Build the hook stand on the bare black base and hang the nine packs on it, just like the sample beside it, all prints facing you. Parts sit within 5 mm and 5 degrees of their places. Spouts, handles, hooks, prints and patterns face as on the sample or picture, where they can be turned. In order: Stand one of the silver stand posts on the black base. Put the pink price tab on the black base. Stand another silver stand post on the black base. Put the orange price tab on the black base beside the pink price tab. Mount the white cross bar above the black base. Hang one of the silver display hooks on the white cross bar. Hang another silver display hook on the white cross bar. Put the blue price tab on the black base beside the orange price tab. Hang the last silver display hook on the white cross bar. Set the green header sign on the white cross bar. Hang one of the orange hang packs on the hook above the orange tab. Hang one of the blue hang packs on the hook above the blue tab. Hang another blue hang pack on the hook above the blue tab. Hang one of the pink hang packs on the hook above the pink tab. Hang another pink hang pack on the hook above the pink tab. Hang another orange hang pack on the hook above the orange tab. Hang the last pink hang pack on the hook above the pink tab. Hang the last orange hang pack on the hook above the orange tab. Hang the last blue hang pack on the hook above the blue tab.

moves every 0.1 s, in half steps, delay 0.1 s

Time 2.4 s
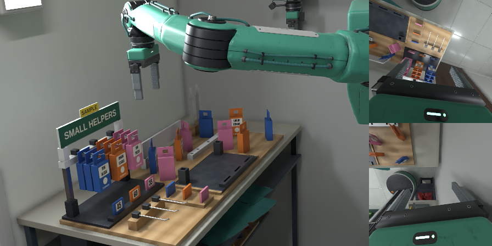C517 R608587783500600500532500595110e689534736 L467585595500600500467500406110e509541512

R495514487497502503500e497522507
R490520483494502504500e496528509
R487524479494502504500e493528510
R483530473494504504500e493530510
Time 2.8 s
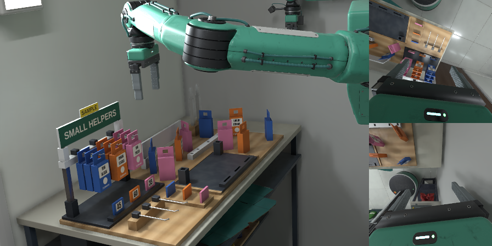C517 R606591781498600497534504594110e689536737 L467585595500600500467500406110e509541512

R479534467494504504500e493538512
R473536462491502505500e490542513
R466538457491502507500e485544515
R460540452489502506500e480542515
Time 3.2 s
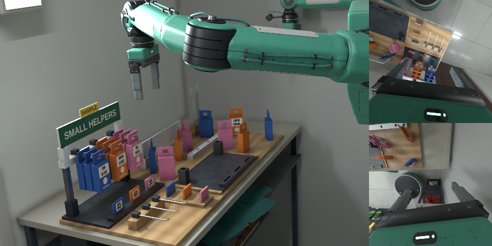C517 R600601773494599490536511593110e688545739 L467585595500600500467500406110e509541512

R454540445489502506500e476540516
R448538439489502504500e471546518
R443534430489500504500e466544518
R439530424489498506500e463538521
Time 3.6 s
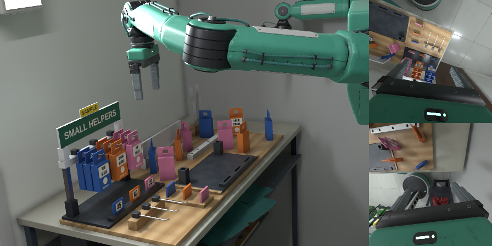C517 R590608762491598483536519591110e685551741 L467585595500600500467500406110e509541512

R437526419489498504500e458534517
R434518415491496505500
R436516411492496503500
R438508406492494503500e441520516 Le499502506
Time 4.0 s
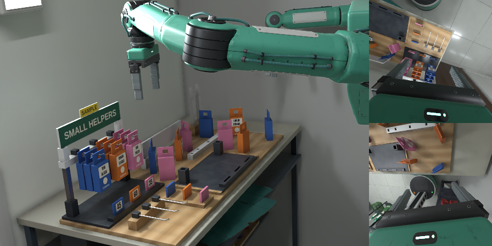C517 R574614743488596476533527591110e674560745 L467585595500600500467500406110e509541512

R441502403493494501500e439510515 Le499502506
R440496400495494502500e434500517
R446492397498492499500e428496515
R457488403501492498500e433484510 Le498502506
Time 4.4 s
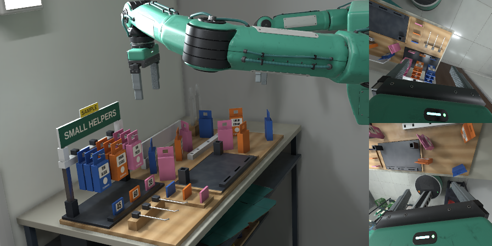C517 R563614725489595472529530591110e665561748 L467585595500600500467500406110e509541512

R466488411501494498500e437478505 Le498506506
R475484417503496499500e440472503
R482484425505496498500e441466501
R490484433506496496500e446456499
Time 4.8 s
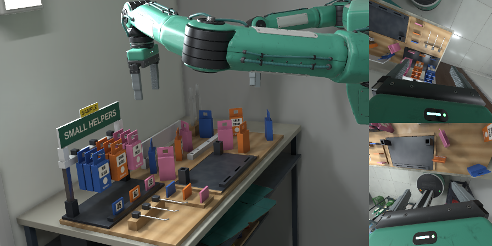C517 R556612705492596475525527593110e649555749 L467585595500600500467500406110e509541512

R496486439508496497500e448454495
R501486446511498496500e455452494
R504486454511500496500e460448492
R509486463511500496500e465446489
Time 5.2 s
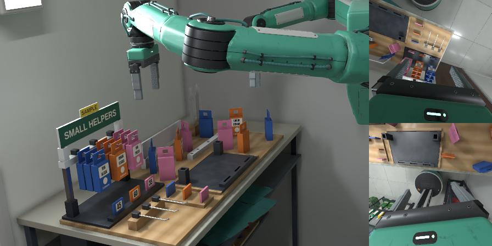C517 R555609695495598481525520595110e642547748 L467585595500600500467500406110e509541512

R512488472511502496500e472446488 L503498497
R513490480511504496500e477450488
R516490483510504498500e480452485
R516490487512504498500e485452485
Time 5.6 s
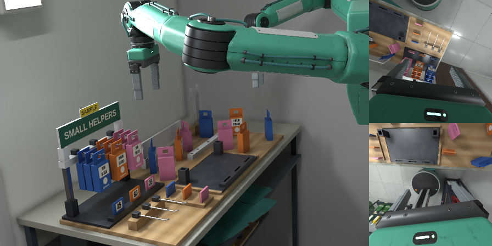C517 R558607690498599489527512596110e637536746 L467585595500600500467500406110e509541512

R517490492510504498500e487454484
R515492496510504498500e488462486
R514492497508504497500e491470490
R512494498507504499500e491474490
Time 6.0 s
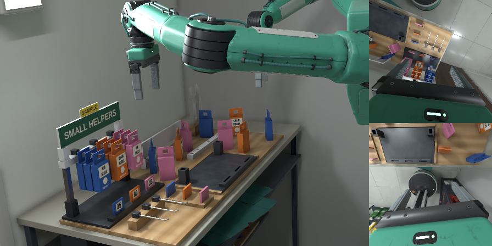C517 R561606689499600496530504595110e636526743 L467585595500600500467500406110e509541512

R510494498504502500500e494474489
R509496499504502500500
hold
hold
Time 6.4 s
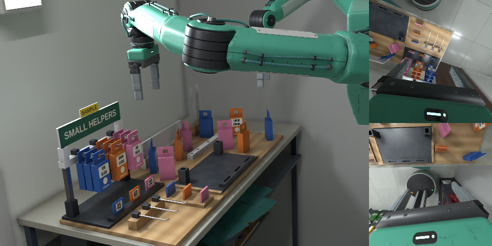C517 R562605689499600500532500595110e635522741 L467585595500600500467500406110e509541512

hold
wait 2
R504496495
hold
hold
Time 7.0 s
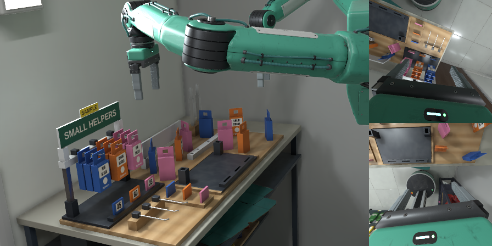C517 R563605689499600500532500595110e636522741 L467585595500600500467500406110e509541512

hold
B501500499
B508500495
B519500488
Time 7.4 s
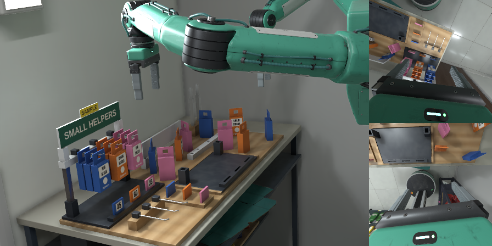C517 R563605689499600500533500595110e636522741 L467585595500600500467500406110e509541512

B531500481
R492502503 B539499476
B545499472
B547499471
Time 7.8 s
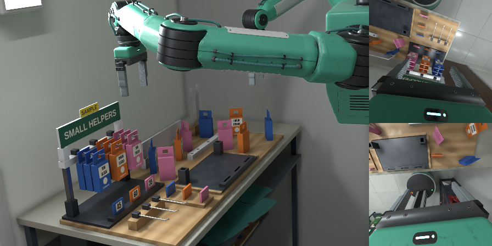C517 R554605701500600500539500592110e631522747 L451586614501600500460500408110e488541529

R508496497500500500500 B545499472
B540499475
B532499479
B521500486
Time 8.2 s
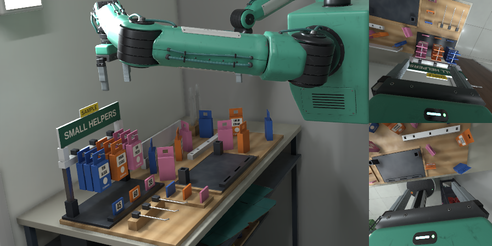C517 R548605712500600500545500589110e628522753 L439586633500600499454500411110e472541543

B509500494
hold
hold
hold
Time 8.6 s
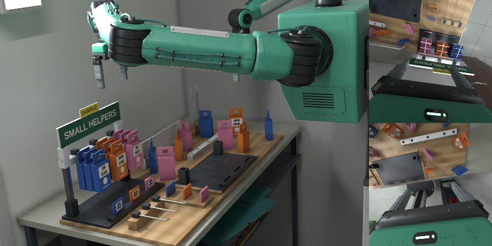C517 R547605715500600500547500588110e628522755 L437585637500600500452500412110e465541548

hold
hold
hold
hold
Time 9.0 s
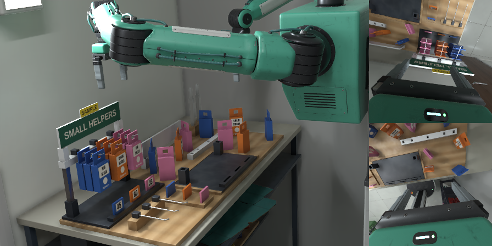C517 R546605715500600500547500588110e627522755 L437586638500600499452500412110e465541549

hold
hold
hold
Le504480506
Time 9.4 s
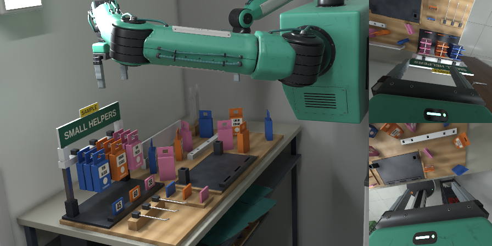C517 R547605715500600500547500588110e627522755 L437585637500600500452500412110e466541549

Le509456504
Le513446506
Le514448508
L503498497e517446512
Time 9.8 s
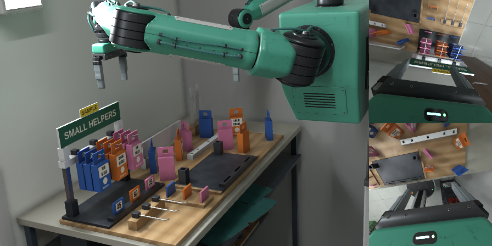C517 R547605715500600500547500588110e627522755 L437586637500600499452500412110e468530549

L503498499e520442515
Le521446518
Le516458518
hold
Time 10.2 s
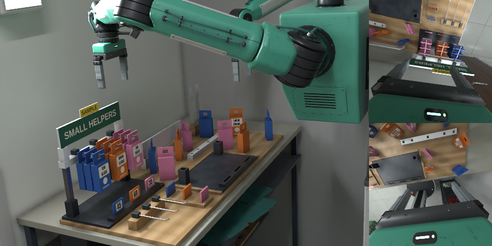C517 R547605715500600500547500588110e627522755 L437586638500600500452500412110e472519551

L502498496
hold
hold
hold
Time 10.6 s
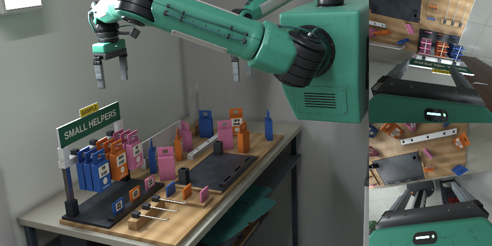C517 R547605715500600500547500588110e627521755 L437585638500600500452500412110e473518551

R489498515500500500460e493514506
R476498535500500500460e491530511
R460506559500498500460e484548517
R448516576502498501460e474560519
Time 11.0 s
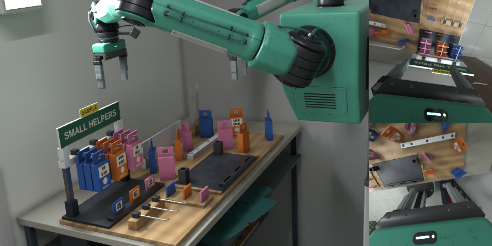C517 R543605720500600500547500588072e626525756 L437585637500600500452500412110e473518551

R441524586502498501466e466560518
R439524587502496501500e459540510
R437524586e451518503
R435522585502496501500
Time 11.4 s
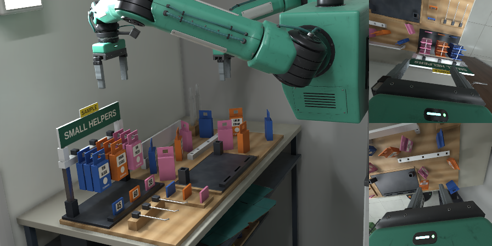C517 R528611741500600500545500590036e618536760 L437586638500600499452500412110e473518551

R432522586
R431522586502498501500
R429522585504496502500e424512489
R430520583e417516486
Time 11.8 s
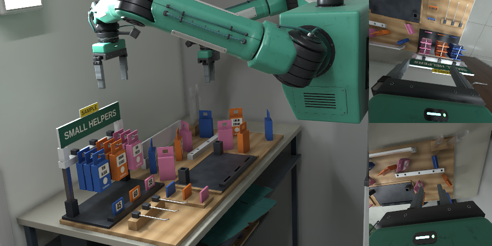C517 R515615758501600500543500590036e608539759 L437585638500600500452500412110e473518551

R429518580e415518481
R434518574501498503500
R447514558501496503500
R463510541
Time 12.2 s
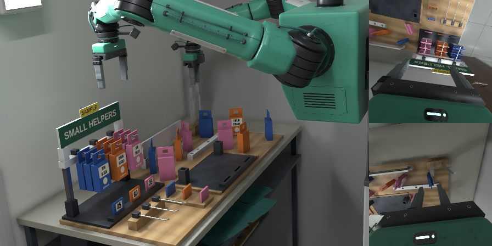C517 R500620775500600500541500591036e592543756 L437586638500600500452500412110e473518551

R480502522
R496498505504500502500
hold
hold
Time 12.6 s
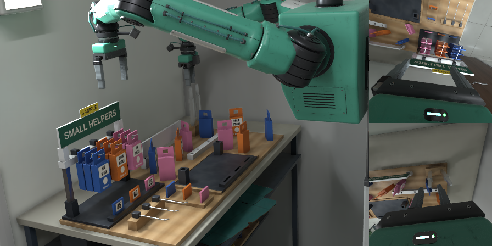C517 R496621779500600501540499592036e586546754 L437585638500600500452500412110e473518551

hold
hold
R499498497
R499496497
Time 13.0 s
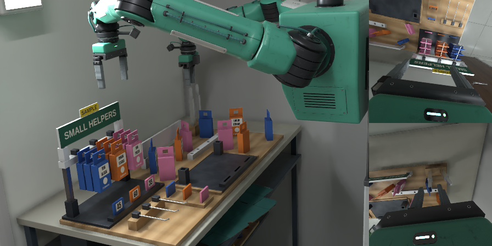C517 R496621779500600501540499592036e586546754 L437586638500600500452500412110e473518551

R501496498
hold
hold
R502518496
R501542494501502498500
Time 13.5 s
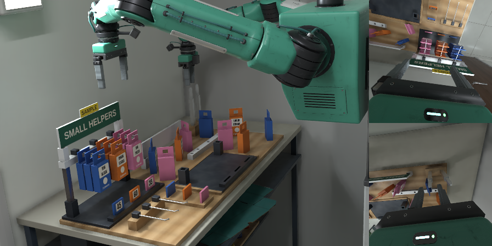C517 R496621779499600501540499592036e585546754 L437585638500600500452500412110e473518551

R501556494e477526492
R501558498500502500500e479528493
R503558499e483534495
R503556497e481534494
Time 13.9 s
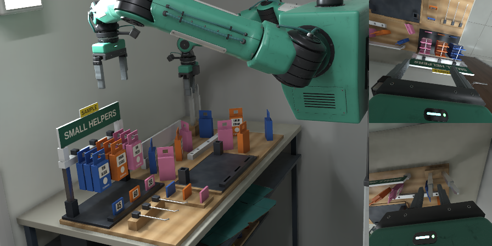C517 R496635779500600501541499591036e583552754 L437586638500600500452500412110e473518551

R503544497
R501530498
R502516496
hold
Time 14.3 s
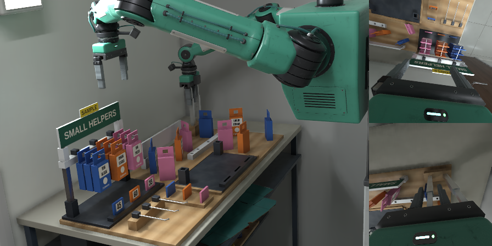C517 R496643779500600501541499591036e581556753 L437585638500600500452500412110e473518551

hold
R503496499500500500475
hold
hold
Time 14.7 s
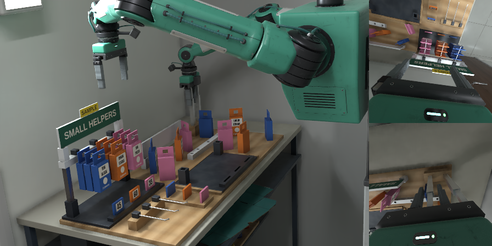C517 R496643779500600501541499591024e581556753 L437585638500600500452500412110e473518551

R502498496
R502496496 L503500497500500500460
R502480496500500500495 L514508493500500500460
R502462496 L525520487500500500460e499502491
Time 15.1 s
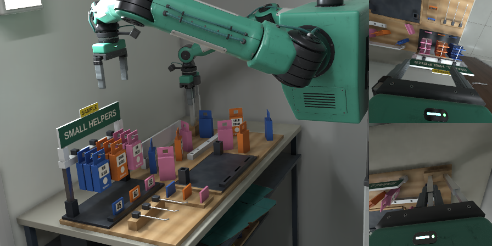C517 R496643779500600501541499591015e581556753 L438586637500600499452500412097e473518551

R502446496 L535532480500500500479e500504485
R502438494 L543542477e497510481
R502438481 L548552475e496512479
R501444463 L550558474
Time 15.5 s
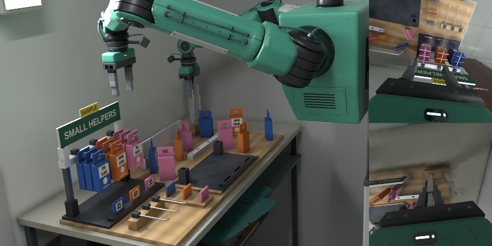C517 R496630777500600501541499591015e584549754 L447596633500600499452499412066e473519545

R499448441 L552560475
R499446417e506462496 L552562475
R497448401500502500500e499460493 L553562473
R497452394e495466491 L553562473
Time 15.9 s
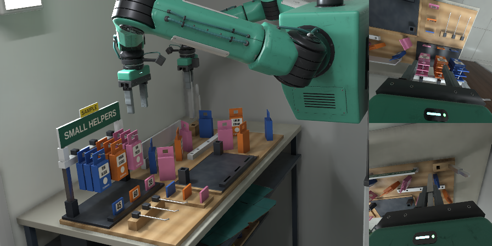C517 R495620761500600502542498591015e587541754 L458609628500600499452499412066e472522541

R496460394e488472488 L553562473
R495464391e482474486 L552564475e487546486
R493470390498502499500e475476483 L553562477e484550487
R491476389e467480480 L552562475e489536495
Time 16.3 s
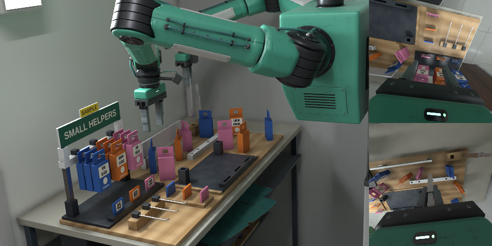C517 R494612739500600502543498590015e585534751 L469623623500600499452500412066e470530537

R489484389e460482476 L552562475e490536498
R489490389e455486474 L553564477e486554492
R487496388500502500500e450490470 L553564477e486554496
R487504388e445494466 L553564477
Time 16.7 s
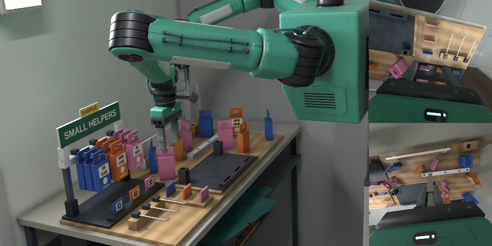C517 R492610718500600502543498590015e579531748 L479635619500600500452500412066e468536536

R489512389e444496463 L553562477e491546505
R490516391e443500460 L554562480e488564497
R493520390499502502500e440504457 L553562479e491562501
R492520392e439506454 L548558479
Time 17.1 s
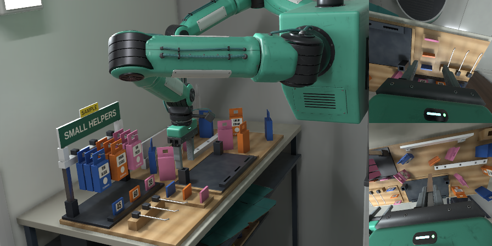C517 R489614694500600502544498590015e568529740 L490649614501600500452500412066e466547536

R492524392e437508449 L545552482
R494526393498502499500e437510445 L541546485e497552501
R496528394e464506467 L533536488e500560489
R496526394e442514438 L524526489
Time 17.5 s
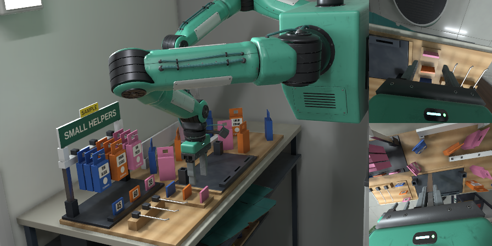C517 R487619671500600501546499589015e555530729 L499660610501600499452500412066e465557537

R497526396 L513512495
R496524407 L507504499
R498520429499502502500
R500514454
